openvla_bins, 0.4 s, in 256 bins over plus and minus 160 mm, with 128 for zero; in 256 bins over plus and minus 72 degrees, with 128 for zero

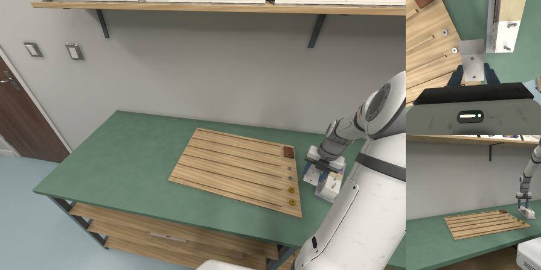R 446 161 708, 0 76 65, 81 38 -44, 49. Base. Camera 698, 0 -76 -65

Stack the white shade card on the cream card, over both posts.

194 133 127 128 131 131 88 128 128 128
